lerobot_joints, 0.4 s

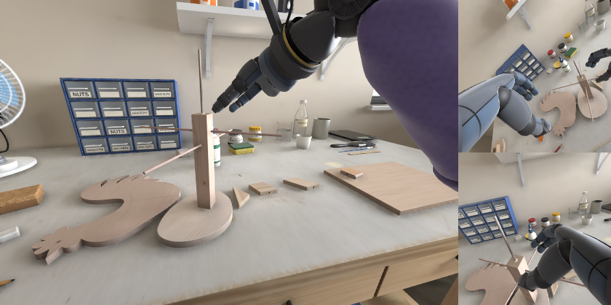R joints 50 20 -34 120 20 -88 94, 550 -84 231, 36 67 -65, 88 -47 0, 55, tips 17 4 106, 26 75 106, 7 75 106. L joints 125 29 -81 102 85 -97 72, 476 102 399, 0 0 -100, -100 0 0, 52, tips 17 -6 106, 26 -74 107, 7 -74 107. Torso joints 362. Camera 244 -20 249, 92 -20 -33, -22 -98 0
{"right_j1.pos": 49.6, "right_j2.pos": 20.1, "right_j3.pos": -34.3, "right_j4.pos": 120.3, "right_j5.pos": 19.7, "right_j6.pos": -88.3, "right_j7.pos": 93.9, "right_grip.pos": 66, "right_thumb_x.pos": 16.8, "right_thumb_y.pos": 4.5, "right_thumb_z.pos": 105.5, "right_index_x.pos": 26.3, "right_index_y.pos": 74.8, "right_index_z.pos": 106.1, "right_middle_x.pos": 7.2, "right_middle_y.pos": 74.8, "right_middle_z.pos": 106.1, "left_j1.pos": 125.4, "left_j2.pos": 29.2, "left_j3.pos": -81.2, "left_j4.pos": 101.7, "left_j5.pos": 85.3, "left_j6.pos": -96.7, "left_j7.pos": 71.8, "left_grip.pos": 63, "left_thumb_x.pos": 16.8, "left_thumb_y.pos": -6.4, "left_thumb_z.pos": 105.7, "left_index_x.pos": 26.3, "left_index_y.pos": -74.3, "left_index_z.pos": 106.6, "left_middle_x.pos": 7.2, "left_middle_y.pos": -74.3, "left_middle_z.pos": 106.6, "t1.pos": 361.8}

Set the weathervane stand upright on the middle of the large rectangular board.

{"right_j1.pos": 49.4, "right_j2.pos": 17.2, "right_j3.pos": -38.3, "right_j4.pos": 115.2, "right_j5.pos": 15.6, "right_j6.pos": -84.0, "right_j7.pos": 95.2, "right_grip.pos": 58, "right_thumb_x.pos": 17.0, "right_thumb_y.pos": 6.6, "right_thumb_z.pos": 105.6, "right_index_x.pos": 26.3, "right_index_y.pos": 73.4, "right_index_z.pos": 106.1, "right_middle_x.pos": 7.2, "right_middle_y.pos": 73.4, "right_middle_z.pos": 106.1, "left_j1.pos": 125.5, "left_j2.pos": 29.2, "left_j3.pos": -81.1, "left_j4.pos": 101.6, "left_j5.pos": 85.4, "left_j6.pos": -96.8, "left_j7.pos": 71.8, "left_grip.pos": 64, "left_thumb_x.pos": 17.0, "left_thumb_y.pos": -6.1, "left_thumb_z.pos": 105.8, "left_index_x.pos": 26.3, "left_index_y.pos": -74.0, "left_index_z.pos": 106.7, "left_middle_x.pos": 7.2, "left_middle_y.pos": -74.0, "left_middle_z.pos": 106.7, "t1.pos": 360.8}
